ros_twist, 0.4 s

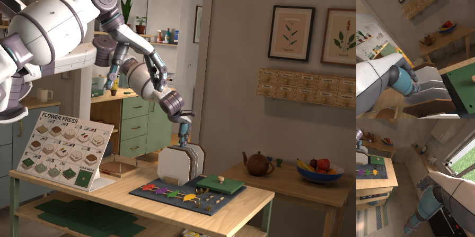R 392 -514 533, 1 -1 -100, 100 0 1, 119, tips 21 -14 152, 30 130 154, 6 130 155. L 817 167 183, 10 9 -99, -58 -80 -13, 0, tips 21 -44 153, 24 -73 155, 9 -55 93. Base. Camera 69 -1783 687, 34 92 -18, 94 -33 8

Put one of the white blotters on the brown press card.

right_twist: {linear: {x: 0.000, y: 0.000, z: 0.000}, angular: {x: 0.00, y: 0.00, z: 0.00}}
right_gripper: {position: 0.119}
right_thumb: {thumb_x: 0.000, thumb_y: 0.000, thumb_z: 0.000}
right_index: {index_x: 0.000, index_y: 0.000, index_z: 0.000}
right_middle: {middle_x: 0.000, middle_y: 0.000, middle_z: 0.000}
left_twist: {linear: {x: -0.002, y: -0.002, z: -0.038}, angular: {x: 0.01, y: -0.01, z: -0.02}}
left_gripper: {position: 0.000}
left_thumb: {thumb_x: 0.000, thumb_y: 0.000, thumb_z: 0.000}
left_index: {index_x: 0.000, index_y: 0.000, index_z: 0.000}
left_middle: {middle_x: 0.000, middle_y: 0.000, middle_z: 0.000}
cmd_vel: {linear: {x: 0.000, y: 0.000}, angular: {z: 0.000}}
